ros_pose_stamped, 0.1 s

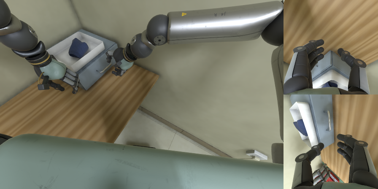R 521 196 193, 30 65 -70, -30 -64 -71, 36, tips 0 -28 145, 23 25 147, 0 26 147, -23 26 147. L 368 364 187, 0 0 -100, -25 97 0, 37, tips 0 28 145, 23 -27 147, 0 -27 147, -23 -27 147. Base. Camera 123 10 585, 52 6 -85, 11 -99 0
right_pose: {position: {x: 0.5205, y: 0.1960, z: 0.1930}, orientation: {x: -0.900, y: 0.201, z: -0.082, w: 0.377}}
right_gripper: {position: 0.0362}
right_thumb: {thumb_x: 0.0000, thumb_y: -0.0281, thumb_z: 0.1450}
right_index: {index_x: 0.0230, index_y: 0.0254, index_z: 0.1465}
right_middle: {middle_x: 0.0000, middle_y: 0.0258, middle_z: 0.1465}
right_ring: {ring_x: -0.0230, ring_y: 0.0257, ring_z: 0.1469}
left_pose: {position: {x: 0.3681, y: 0.3635, z: 0.1870}, orientation: {x: 0.126, y: -0.992, z: -0.001, w: 0.002}}
left_gripper: {position: 0.0372}
left_thumb: {thumb_x: 0.0000, thumb_y: 0.0283, thumb_z: 0.1451}
left_index: {index_x: 0.0230, index_y: -0.0265, index_z: 0.1468}
left_middle: {middle_x: 0.0000, middle_y: -0.0266, middle_z: 0.1471}
left_ring: {ring_x: -0.0230, ring_y: -0.0266, ring_z: 0.1466}
base: {forward: 0.0000, left: 0.0000, turn_left: 0.000}

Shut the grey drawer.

finished: true
